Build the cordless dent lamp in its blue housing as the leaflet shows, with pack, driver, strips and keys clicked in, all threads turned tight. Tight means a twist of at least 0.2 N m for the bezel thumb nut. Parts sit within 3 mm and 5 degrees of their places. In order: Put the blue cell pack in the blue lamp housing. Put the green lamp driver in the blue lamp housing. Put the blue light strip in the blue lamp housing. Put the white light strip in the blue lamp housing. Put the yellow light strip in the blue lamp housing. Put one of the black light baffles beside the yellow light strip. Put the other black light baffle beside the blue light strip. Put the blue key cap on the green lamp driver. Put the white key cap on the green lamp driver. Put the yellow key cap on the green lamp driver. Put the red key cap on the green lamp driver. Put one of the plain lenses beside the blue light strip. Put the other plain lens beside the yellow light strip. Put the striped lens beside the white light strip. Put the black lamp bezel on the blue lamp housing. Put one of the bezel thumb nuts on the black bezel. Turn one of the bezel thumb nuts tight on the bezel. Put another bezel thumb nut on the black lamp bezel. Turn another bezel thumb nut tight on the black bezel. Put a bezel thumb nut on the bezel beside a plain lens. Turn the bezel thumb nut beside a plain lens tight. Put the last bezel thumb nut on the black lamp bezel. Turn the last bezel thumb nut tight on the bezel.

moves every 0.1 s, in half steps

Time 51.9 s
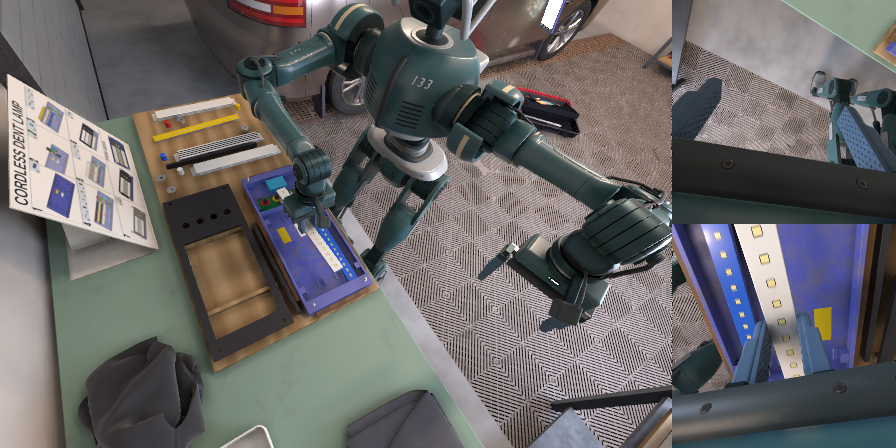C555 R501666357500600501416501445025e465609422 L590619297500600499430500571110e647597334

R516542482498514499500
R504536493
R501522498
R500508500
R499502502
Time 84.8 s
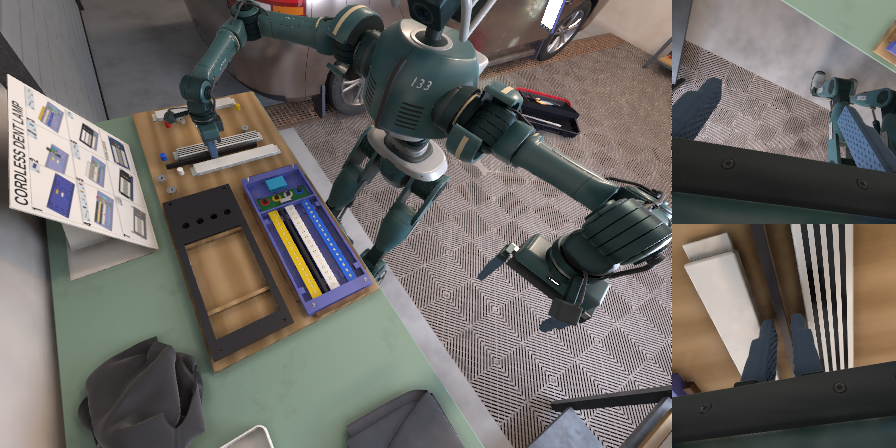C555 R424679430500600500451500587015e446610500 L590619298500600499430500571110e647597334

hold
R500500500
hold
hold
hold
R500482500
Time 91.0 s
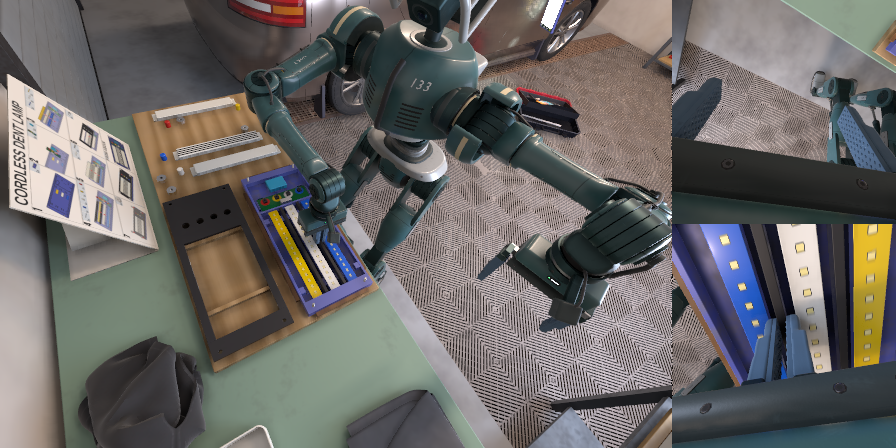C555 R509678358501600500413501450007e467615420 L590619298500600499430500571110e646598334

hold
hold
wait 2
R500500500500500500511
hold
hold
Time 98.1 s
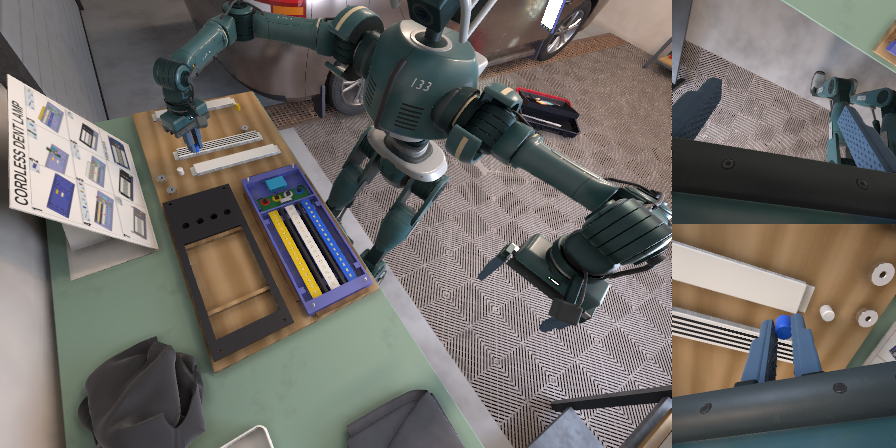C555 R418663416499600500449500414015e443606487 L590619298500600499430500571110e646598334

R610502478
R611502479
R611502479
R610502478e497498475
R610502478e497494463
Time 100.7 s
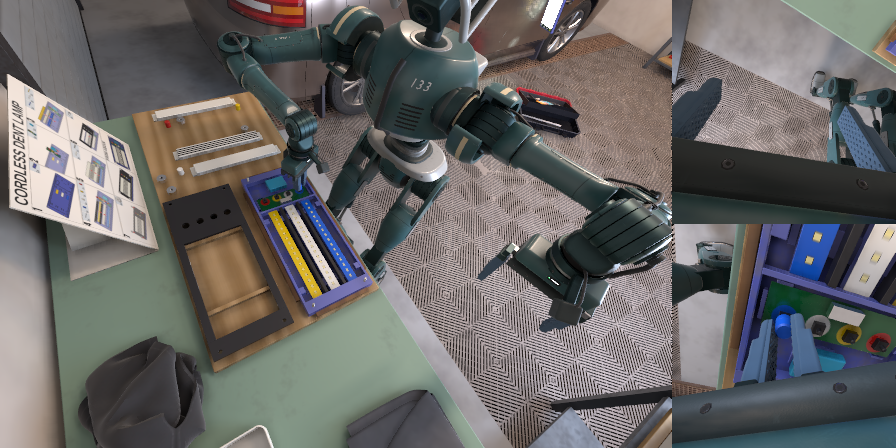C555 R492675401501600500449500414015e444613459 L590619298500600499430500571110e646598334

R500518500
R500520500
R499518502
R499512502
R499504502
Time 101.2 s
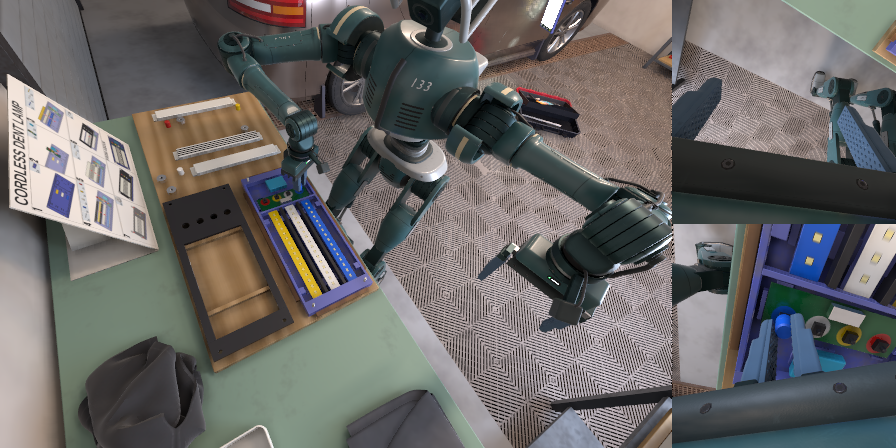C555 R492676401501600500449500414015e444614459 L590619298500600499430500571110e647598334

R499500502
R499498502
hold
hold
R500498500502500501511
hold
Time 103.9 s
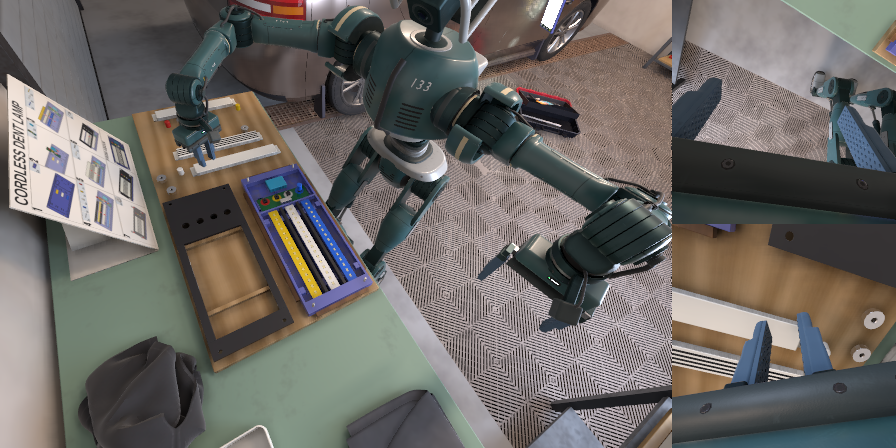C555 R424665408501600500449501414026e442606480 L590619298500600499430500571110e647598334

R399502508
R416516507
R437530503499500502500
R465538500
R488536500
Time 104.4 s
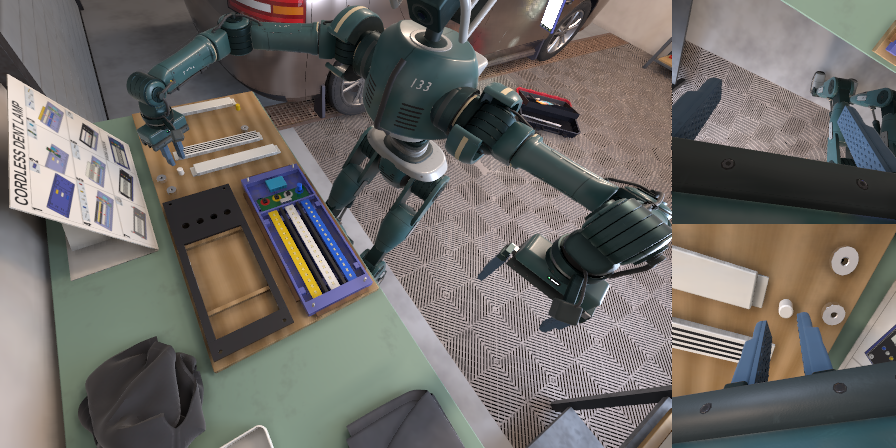C555 R404670410501600500449500414026e442609474 L590619298500600499430500571110e646598334

R500522500
R500508500
hold
hold
hold
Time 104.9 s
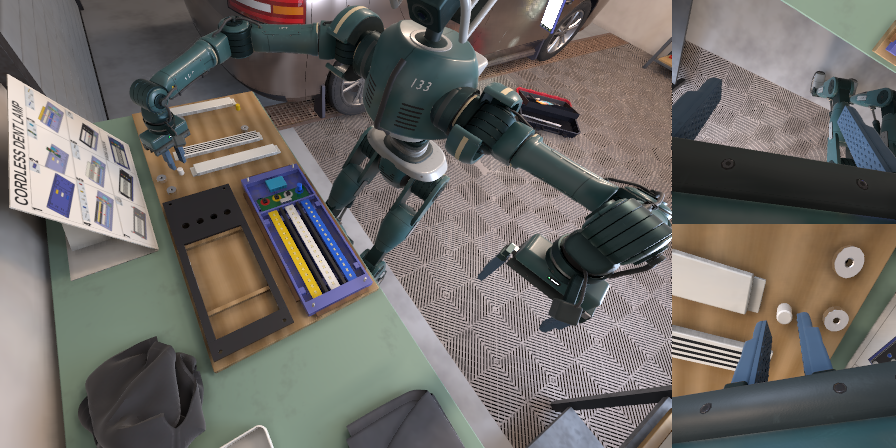C555 R404673410500600500449500414026e442610474 L590619298500600499430500571110e646598334

R500512500
R500526500
R500532500
R498528499
R501520498
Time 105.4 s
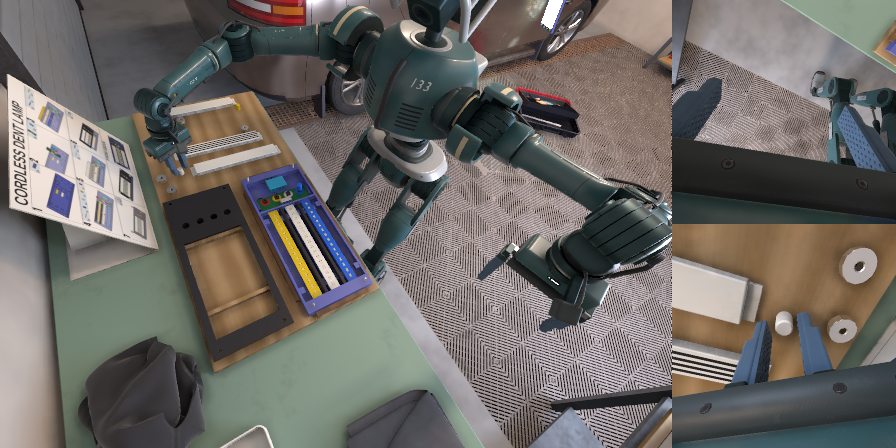C555 R404680410500600500449500414026e442613473 L590619298500600499430500571110e646598334

R501510498
hold
R500502500
R500500500500500500474
R500500500
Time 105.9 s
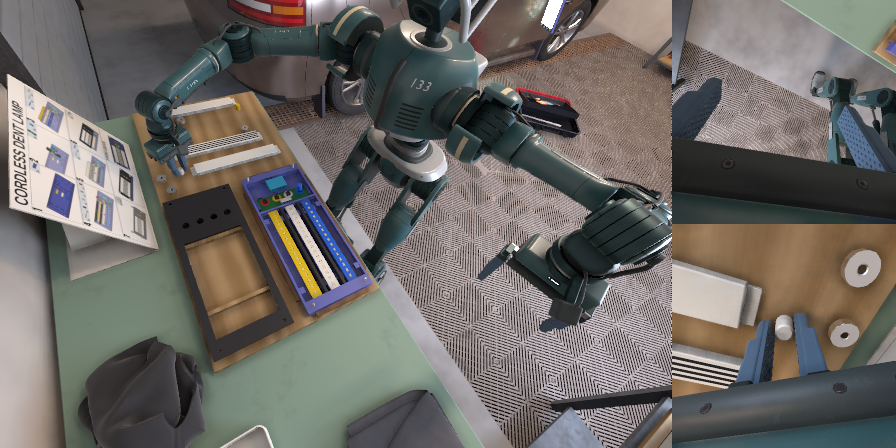C555 R404681410500600500449500414021e442613473 L590619298500600499430500571110e646598334

hold
hold
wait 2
R500484500
R500466500
R500448500
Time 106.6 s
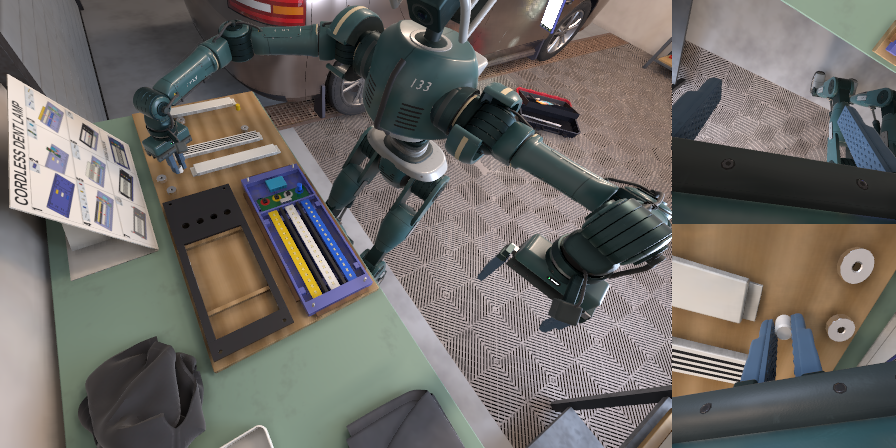C555 R404677409500600500449500414015e442612473 L590619298500600499430500571110e646598334

R504442500
R523442498
R546450493
R575470490e498480522
R596490486
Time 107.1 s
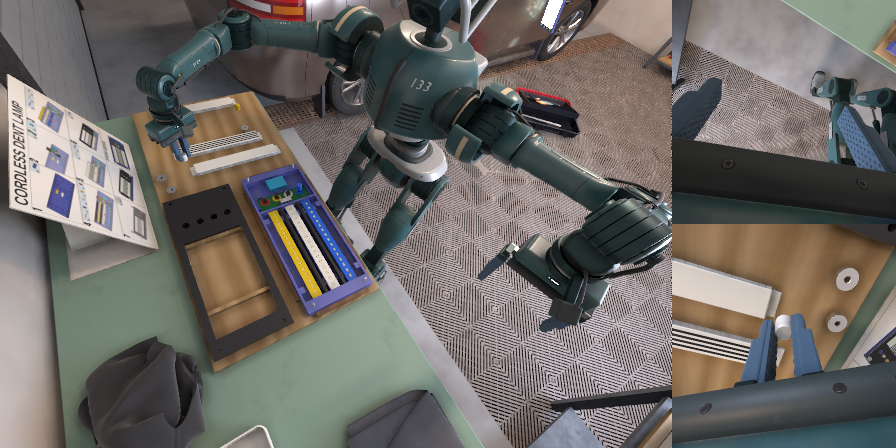C555 R414664408499600500449500414015e442606478 L590619298500600499430500571110e646598334

R605500485
R608500484
R608502484
R608502484
R608502484
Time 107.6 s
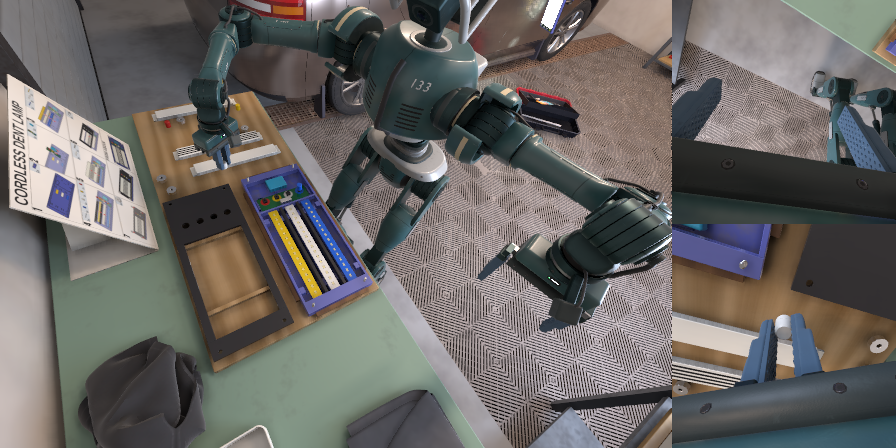C555 R442664403500600500449500414015e442606478 L590619298500600499430500571110e646598333

R607500483
R607500483
R605502485
R605502485e504494451
R603504486e507494443
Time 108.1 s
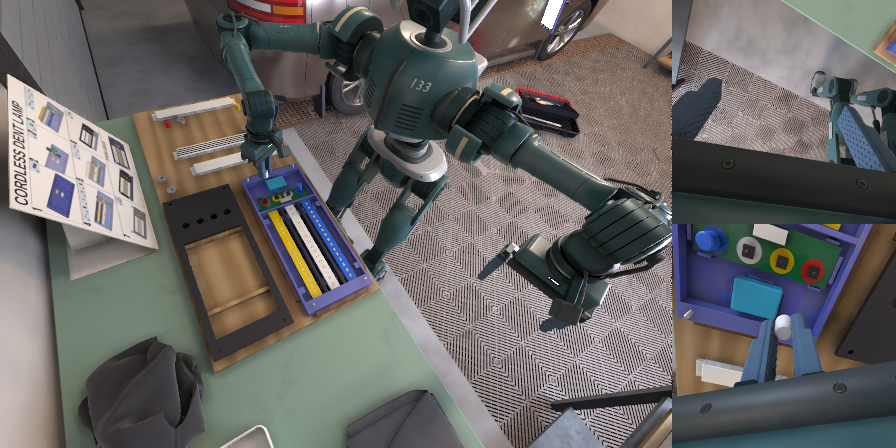C555 R471664399500600500449500414015e442606468 L590619298500600499430500571110e646598333

R583520488e510510450 Le499504497
R557538491
R531542496
R513538498
R503522499
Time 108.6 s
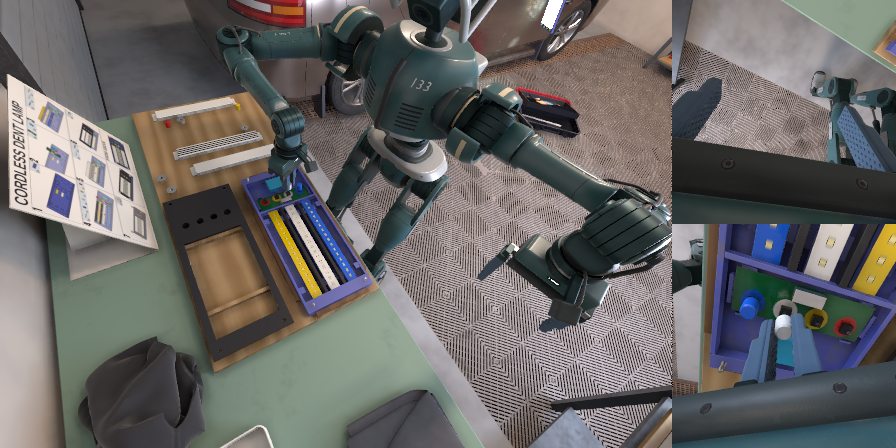C555 R485672397500600500449500414015e444610459 L590619298500600499430500571110e646598333

R498508499
R497502501
hold
hold
hold
R500504500
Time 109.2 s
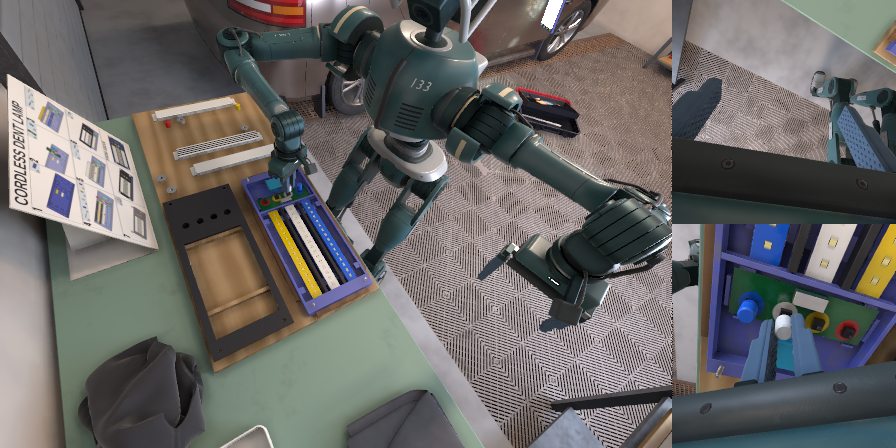C555 R485673397500600500449500414015e444611460 L590619298500600499430500571110e646598333

R498508499
R498510499
R501510498
R500508500
R500506500
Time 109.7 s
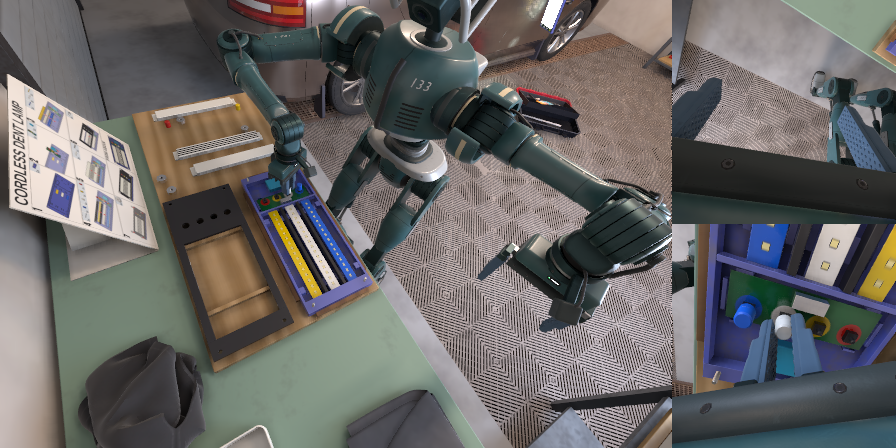C555 R485675397500600500449500414015e444612459 L590619298500600499430500571110e646598333

R500510500
R500516500
R500518500
R500514500
R500510500
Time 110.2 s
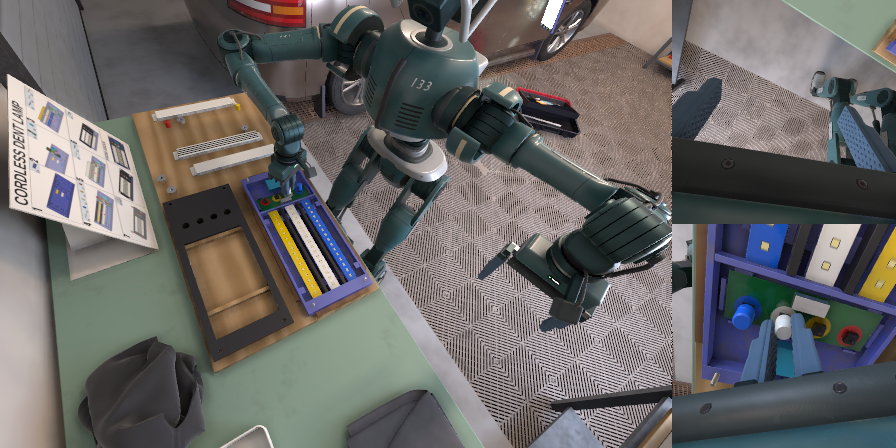C555 R485676397500600500449500414015e444613459 L590619298500600499430500571110e646598333

R500502500
R500498500
R500496500
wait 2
R500494500500500500511
hold
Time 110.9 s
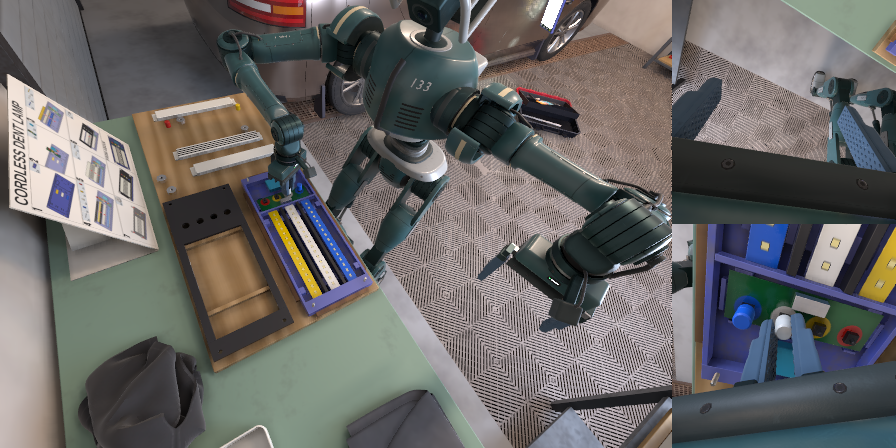C555 R485676397501600500449500414017e444612460 L590619298500600499430500571110e646598333

R500496500
hold
hold
hold
R502486501
R502468501
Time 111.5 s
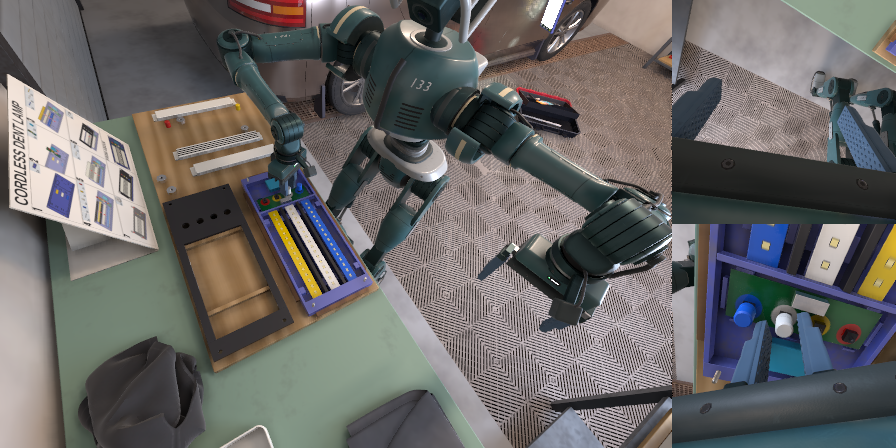C555 R485674397500600500449500414026e444612460 L590619298500600499430500571110e646598333

R497452505
R491448515
R477462542
R461482567
R451494583
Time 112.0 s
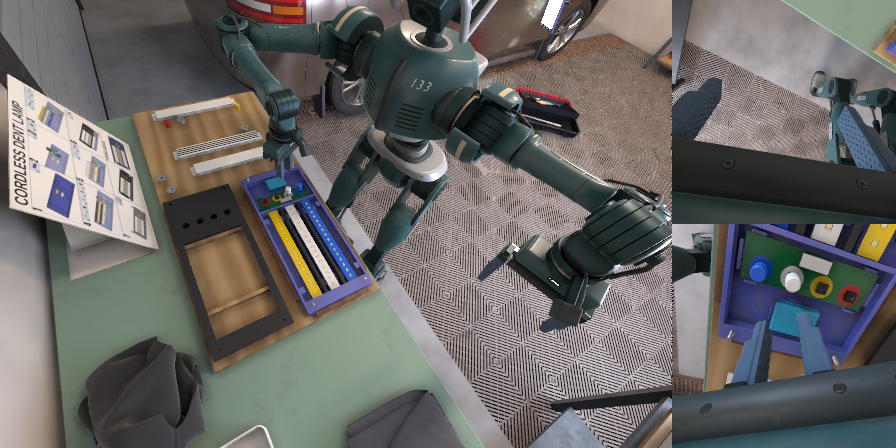C555 R481664403500600500449500414026e442607470 L590619297500600499430500571110e646598333

R448500588
R446502591e508492617
R446500591
R448500592
R447502594
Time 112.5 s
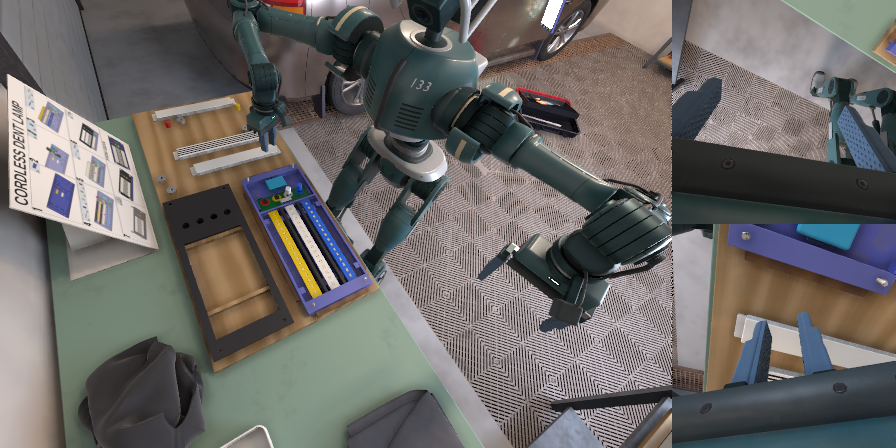C555 R466664430500600499449500414026e446606502 L590619298500600499430500571110e646598333

R445500593
R446500591
R446500591
R446500591
R446500591
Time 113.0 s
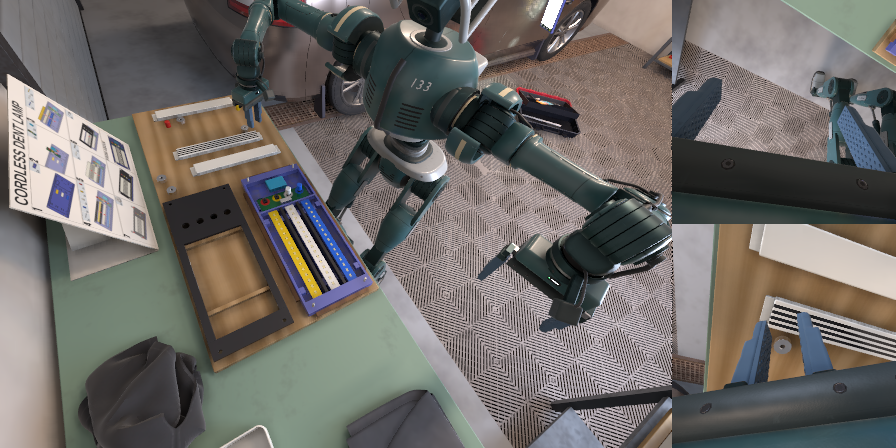C555 R452664455500600500449500414026e462605529 L590619298500600499430500571110e646598333

R446502591
R446500591e559500553
R446500591e554502545
R446500591e549500535
R448504588e542498528
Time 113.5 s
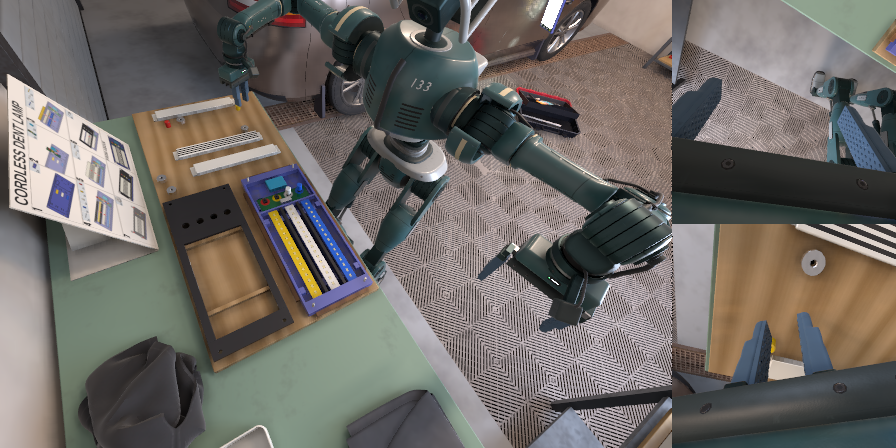C555 R437664480500600500449500414026e478605543 L590619298500600499430500571110e646598333

R458518573e528500520
R469534554e517500510
R482538529e504500505
R494534510
R497522501
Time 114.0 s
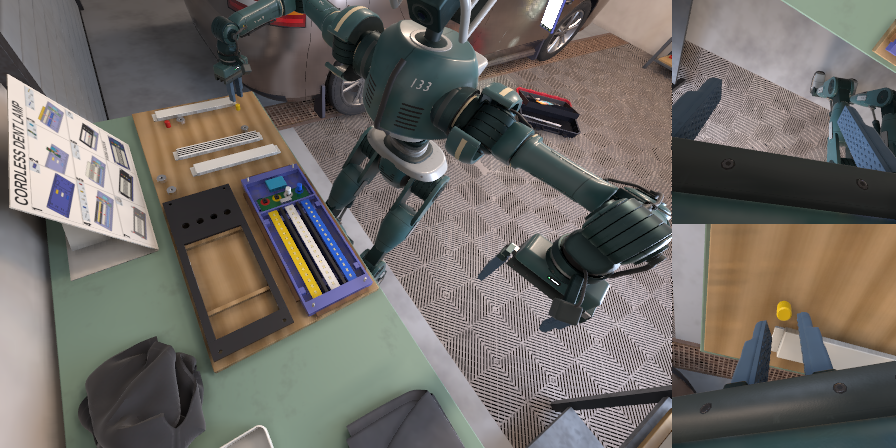C555 R430672492500600500449500414026e482605545 L590619298500600499430500571110e646598333

R500510500
hold
hold
hold
R501512498
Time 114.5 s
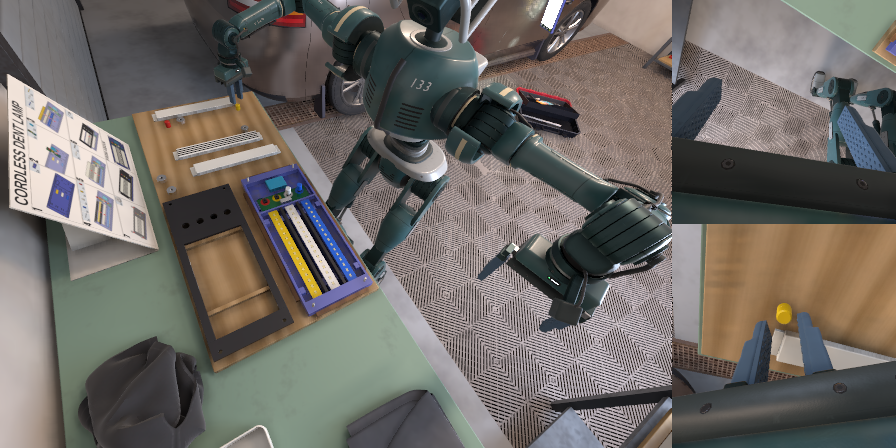C555 R430673492500600500449500414026e482605545 L590619298500600499430500571110e646598333

R500526500
R500532500
R500528500
R500520500
R498510499
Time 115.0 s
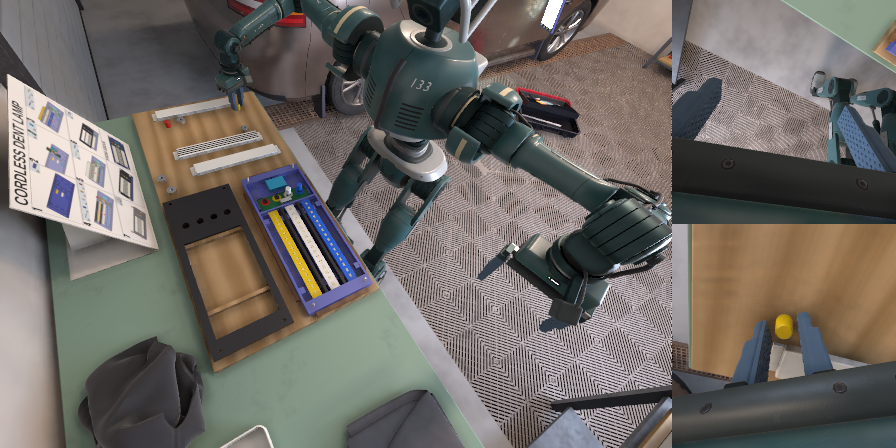C555 R431680492500600500450500414026e481604544 L590619298500600499430500571110e646598333

R500504500
hold
hold
R500500500500500500474
hold
hold
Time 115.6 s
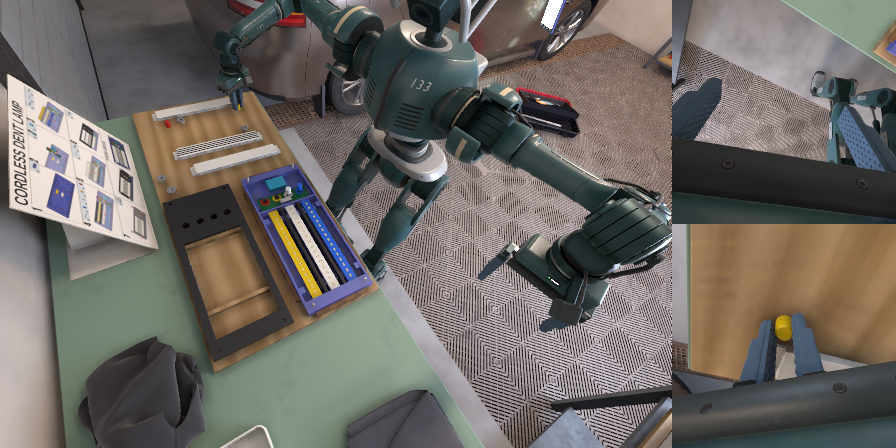C555 R431680492500600500449500414016e480604544 L590619298500600499430500571110e646598333

hold
hold
hold
R500484500
R500468500
R500450500
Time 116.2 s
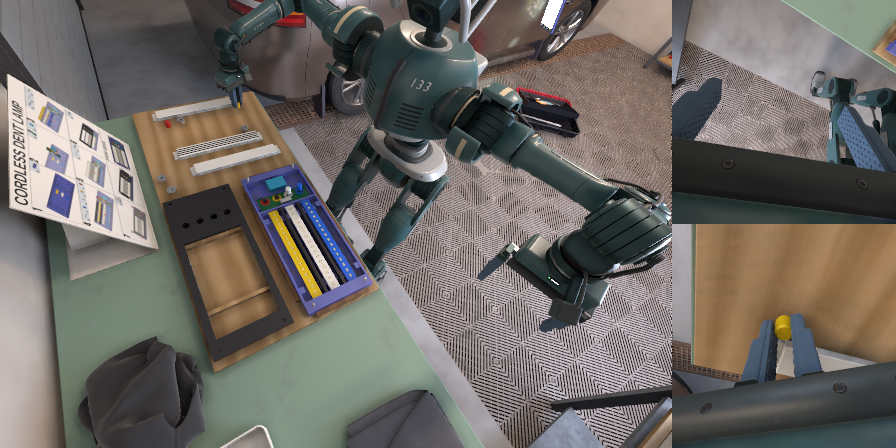C555 R430677492500600500449500414015e481604544 L590619298500600499430500571110e646598333

R501440498
R508438486e504506505
R515444467e493510496
R528464440
R539486418
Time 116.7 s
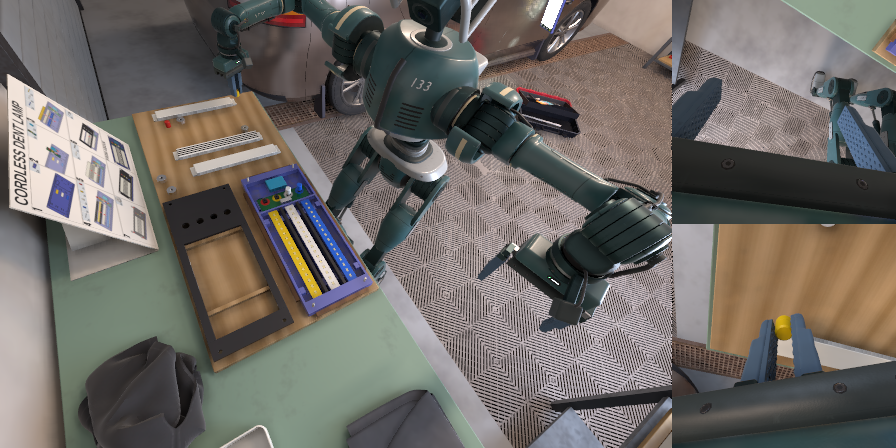C555 R434663485500600500449500414015e480605544 L590619298500600499430500571110e646598333

R545498408
R545498403
R545500403
R547502404
R547500404
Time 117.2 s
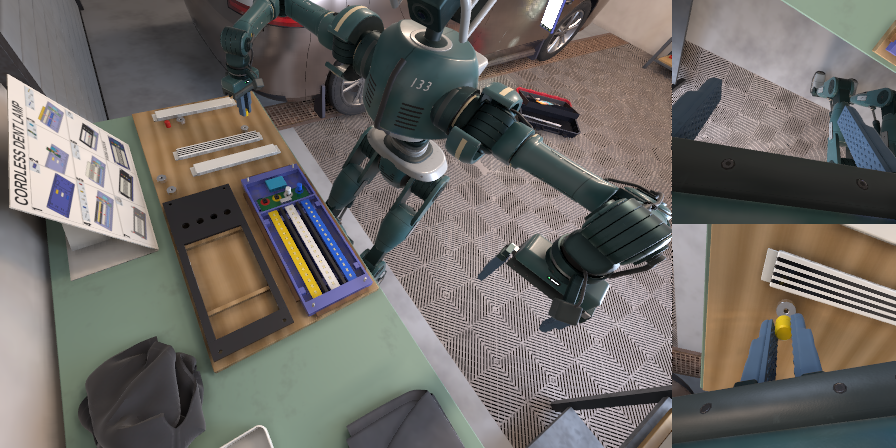C555 R444662462500600501449501414015e464605532 L590619298500600499430500571110e646598333

R546498402
R546500402
R547500404e443500406
R547500404e450498399
R545500403e457496391
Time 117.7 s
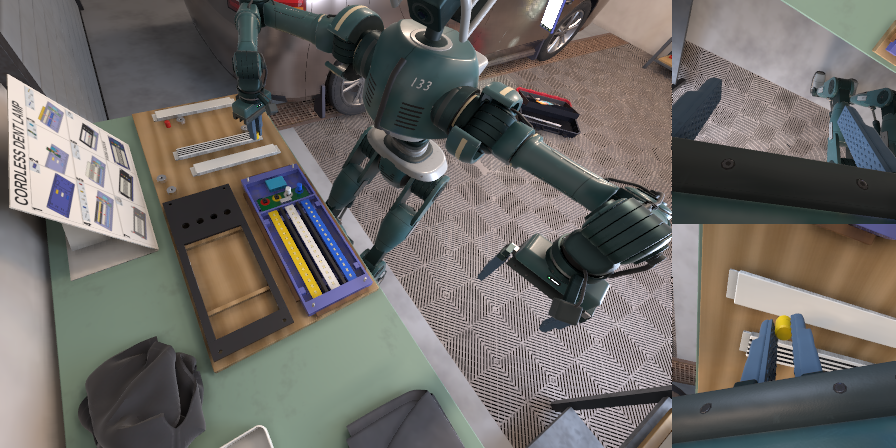C555 R458662433500600500449500414015e448605507 L590619298500600499430501571110e646598333

R545500403
R545498403
R547500404
R547500404
R546502406
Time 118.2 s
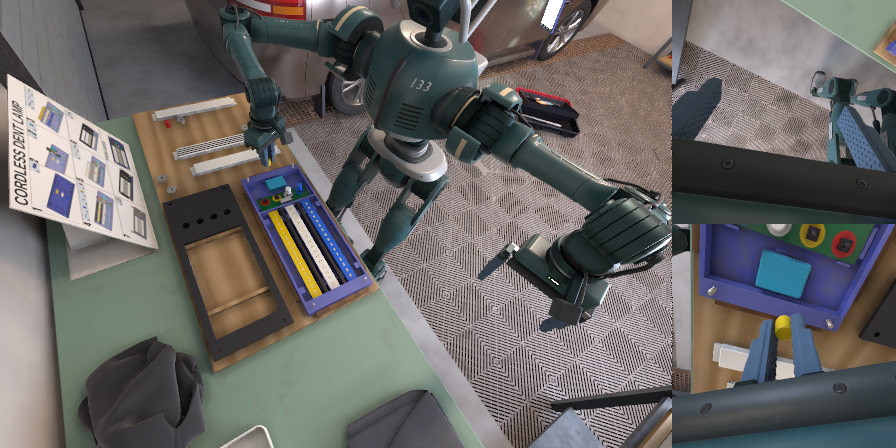C555 R470662407500600501449501414015e442606476 L590619298500600499430501571110e646598333

R542510413e509500402
R530530436
R518546464
R507548485
R500538496
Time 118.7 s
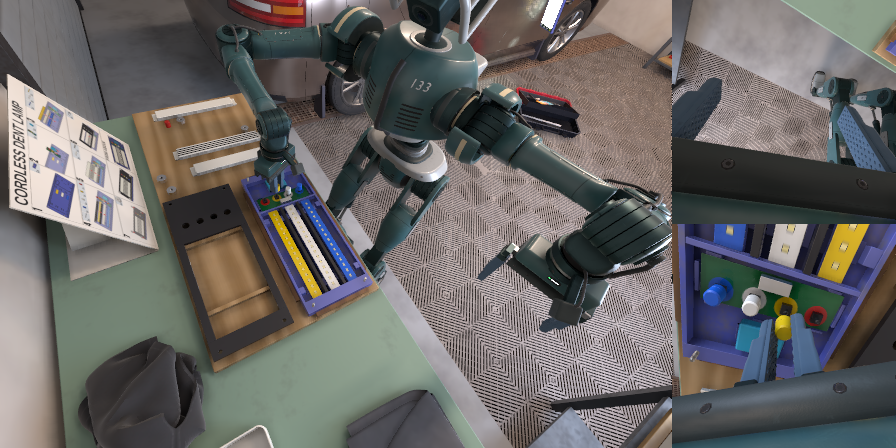C555 R477669392500600500449501414015e444609459 L590619298500600499430500571110e646598333

R500522500
hold
R500502500
hold
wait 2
R500504500
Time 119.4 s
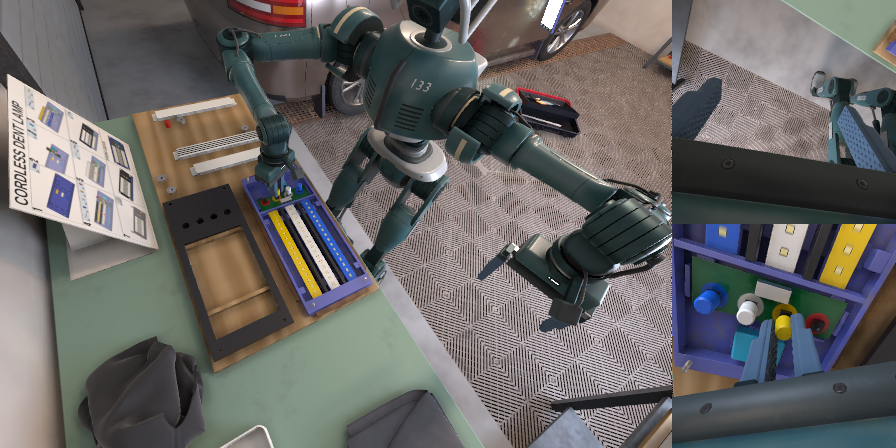C555 R477674392500600500449500414015e444611459 L590619298500600499430500571110e646598333

R497508501
R497510501
R500508500
R500506500
R500506500
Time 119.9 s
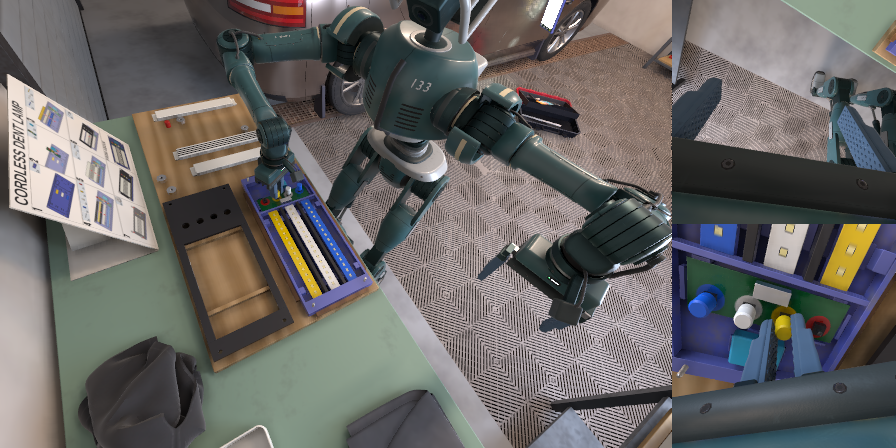C555 R477676392500600500449500414015e444612459 L590619298500600499430500571110e646598333

R500512500
R500516500
R500518500
R500514500
R500510500
R500502500
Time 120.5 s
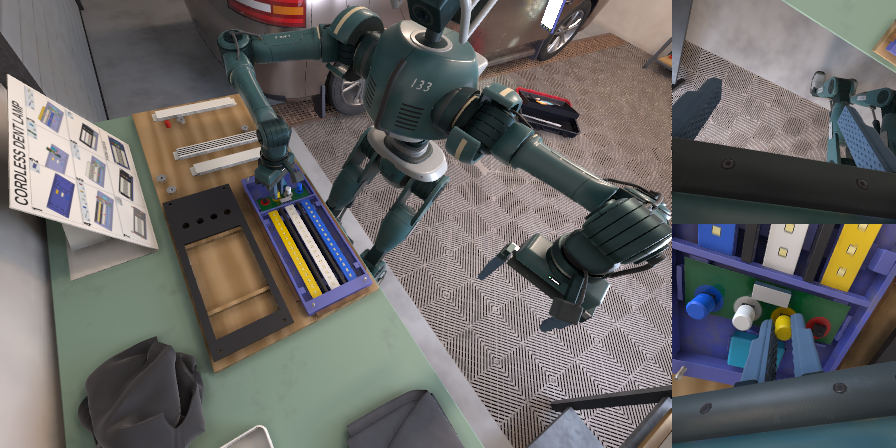C555 R477676392500600500449500414015e444612459 L590619298500600499430500571110e646598333

R500498500
R500496500
R500494500
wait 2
R500494500500500500511
hold
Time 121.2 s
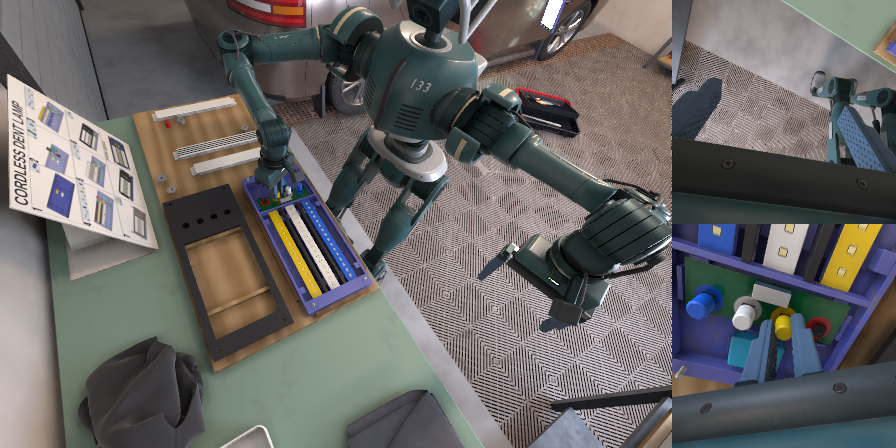C555 R477676392500600500449500414016e444612459 L590619298500600499430500571110e646598333

hold
hold
hold
hold
R500484500
R499466502
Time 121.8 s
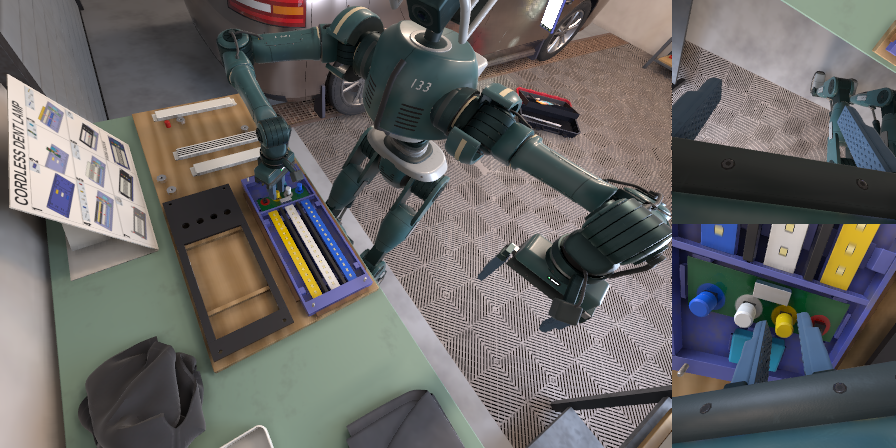C555 R477674392500600500449500414026e444611459 L590619298500600499430500571110e646598333

R494450506
R483446513
R456462529500502500500
R428482548500506500500
R414496560500508500500
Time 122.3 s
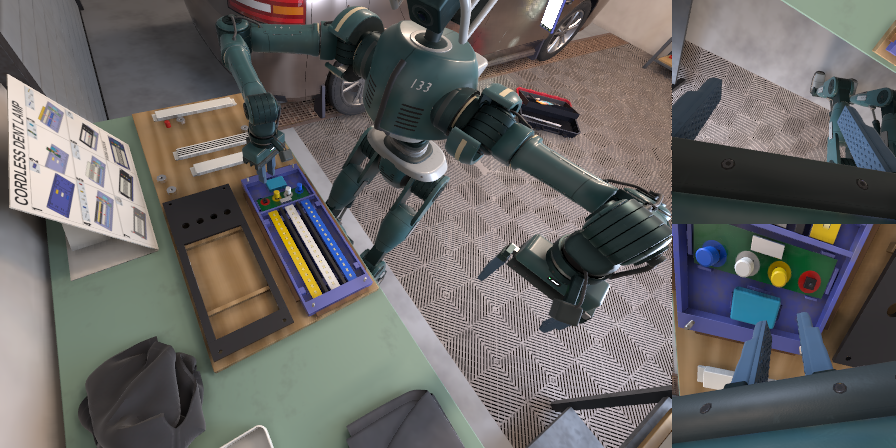C555 R470664397500600500448500414026e442607469 L590619297500600499430500571110e646598333

R407500563500508500500
R406500564500506500500e501490583
R406500564500506500500
R406500564500508500500
R405502563502508501500
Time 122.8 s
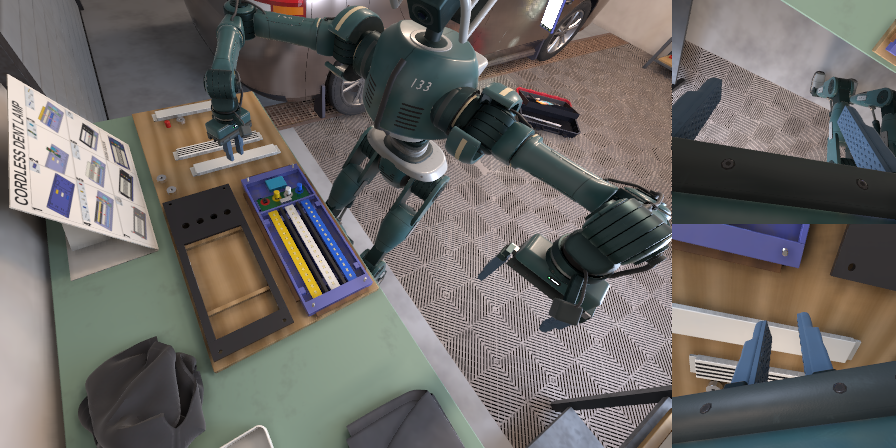C555 R443664416501600499442500419026e443606491 L590619298500600499430500571110e646598333

R406500562502508501500
R407498563500508500500
R406500564500508500500
R406500564502508501500
R407500563502506501500
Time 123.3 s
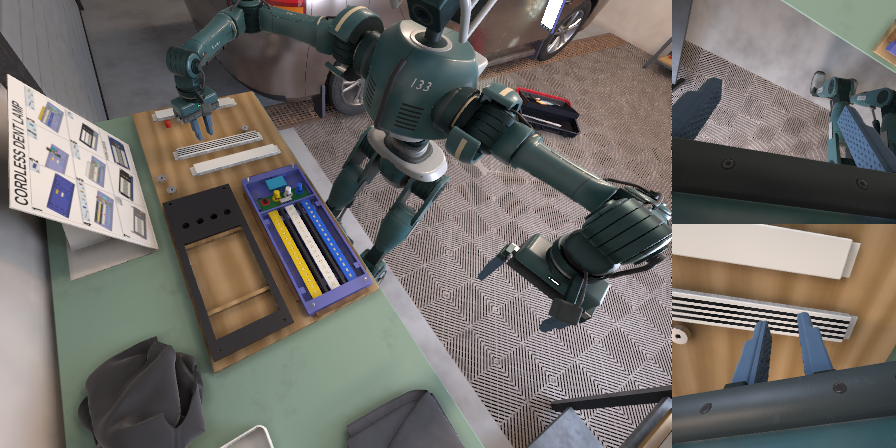C555 R417664434501600500436501423026e446606503 L590619298500600499430500571110e646598333

R407500563499506502500
R407500563499508502500
R406500562500508500500e496492495
R406500562502508501500
R409502559501506503500
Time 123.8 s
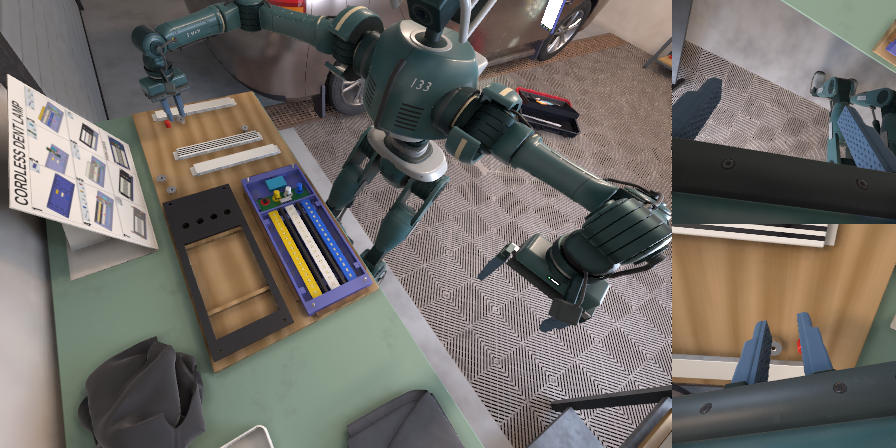C555 R392664451501600500431501427026e446605503 L590619298500600499430500571110e646598333

R426518551501506503500
R445534536
R467542520
R488540504
R498526499500502500500
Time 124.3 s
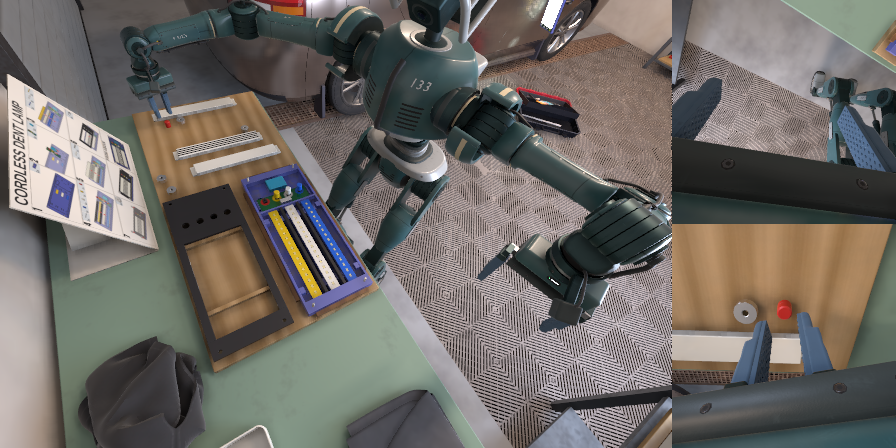C555 R380672460500600500429500429026e445609497 L590619298500600499430500571110e646598333

R501510498
hold
hold
hold
R500512500
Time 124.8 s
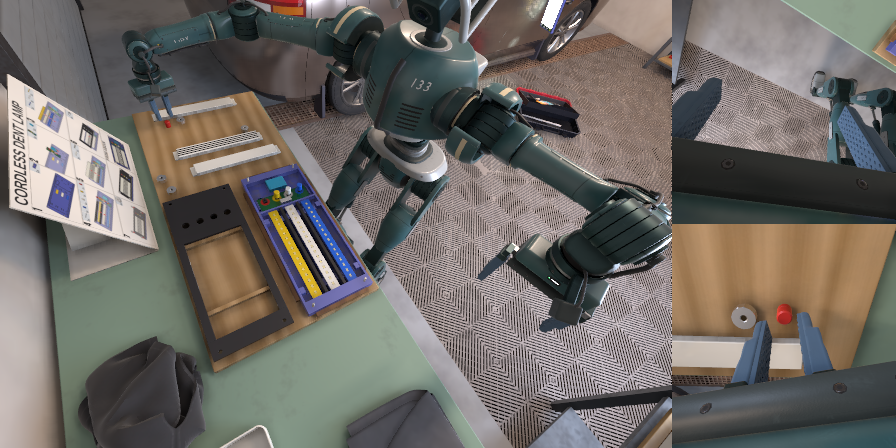C555 R380673460500600500429500430026e444609497 L590619298500600499430500571110e646598333

R500524500
R498530499
R500528500
R500520500
R500510500
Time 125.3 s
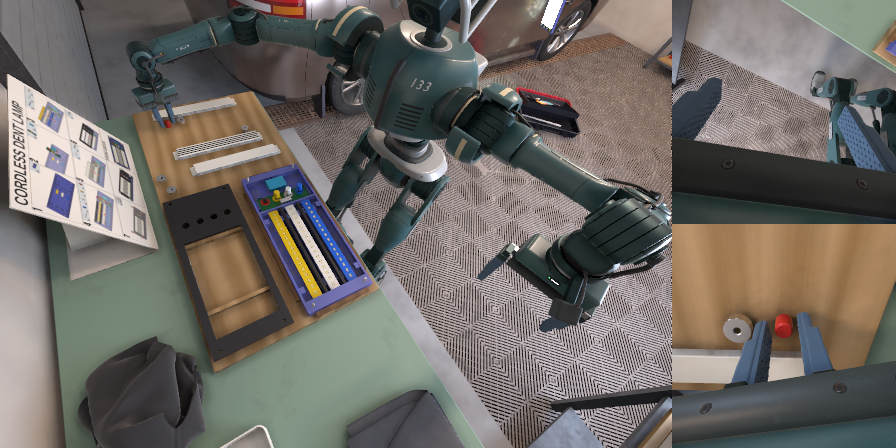C555 R380680460500600500429500430026e444612495 L590619298500600499430500571110e646598333

R500504500
R500502500
R500500500500498500474
R500500500
hold
